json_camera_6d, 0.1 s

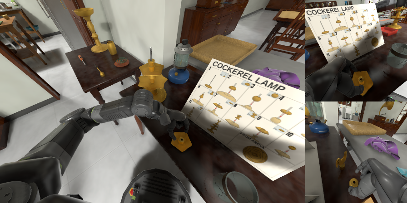R 612 68 485, -37 54 76, 12 -78 62, 29, tips 15 16 125, 15 77 125, 7 43 74, -10 40 66, -22 39 60. L 118 137 434, 28 88 40, -87 40 -29, 30, tips 15 -16 125, 15 -77 126, 7 -44 74, -10 -40 66, -22 -40 59. Base. Camera 499, -4 -62 -78
{"right": {"position": [0.612, 0.068, 0.485], "rotation": [-0.922, -0.316, -0.224, 0.117, -0.780, 0.615], "gripper": 0.029, "thumb": [0.015, 0.016, 0.125], "index": [0.015, 0.077, 0.125], "middle": [0.007, 0.043, 0.074], "ring": [-0.010, 0.040, 0.066], "little": [-0.022, 0.039, 0.060]}, "left": {"position": [0.118, 0.137, 0.434], "rotation": [0.412, 0.266, -0.872, -0.869, 0.404, -0.287], "gripper": 0.030, "thumb": [0.015, -0.016, 0.125], "index": [0.015, -0.077, 0.126], "middle": [0.007, -0.044, 0.074], "ring": [-0.010, -0.040, 0.066], "little": [-0.022, -0.040, 0.059]}, "base": [0.000, 0.000, 0.000]}

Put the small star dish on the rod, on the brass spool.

{"right": {"position": [0.611, 0.068, 0.485], "rotation": [-0.922, -0.316, -0.224, 0.118, -0.780, 0.615], "gripper": 0.029, "thumb": [0.015, 0.016, 0.125], "index": [0.015, 0.077, 0.125], "middle": [0.007, 0.043, 0.074], "ring": [-0.010, 0.040, 0.066], "little": [-0.021, 0.039, 0.060]}, "left": {"position": [0.125, 0.149, 0.440], "rotation": [0.390, 0.272, -0.880, -0.879, 0.393, -0.268], "gripper": 0.030, "thumb": [0.016, -0.015, 0.124], "index": [0.015, -0.077, 0.126], "middle": [0.007, -0.043, 0.073], "ring": [-0.010, -0.040, 0.065], "little": [-0.021, -0.039, 0.059]}, "base": [0.000, 0.000, 0.001]}
